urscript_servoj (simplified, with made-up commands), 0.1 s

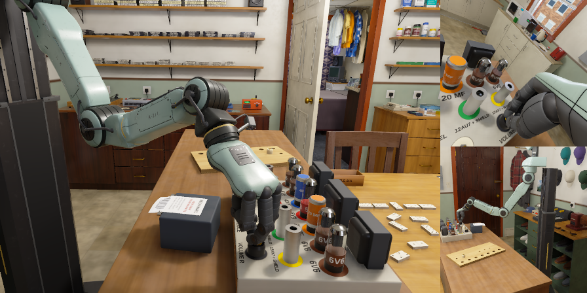R joints 11 28 85 -15 -75 22, 744 -166 95, 6 -3 -100, 83 -56 6, 0, tips 20 50 147, 31 61 150, 8 60 149, -13 48 74. Torso joints 720. Base. Camera 863 -609 388, -38 88 -29, 92 40 1
servoj([0.1971, 0.4916, 1.4810, -0.2559, -1.3134, 0.3828])
rq_move(255)
set_thumb([0.020, 0.050, 0.147])
set_index([0.031, 0.061, 0.150])
set_middle([0.008, 0.060, 0.149])
set_ring([-0.013, 0.048, 0.074])
set_torso([0.720])
set_base([0.000, 0.000, 0.0000])

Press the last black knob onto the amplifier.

servoj([0.1975, 0.4952, 1.4799, -0.2614, -1.3246, 0.3774])
rq_move(254)
set_thumb([0.021, 0.057, 0.145])
set_index([0.029, 0.057, 0.148])
set_middle([0.007, 0.057, 0.148])
set_ring([-0.013, 0.049, 0.071])
set_torso([0.719])
set_base([0.000, 0.000, -0.0005])
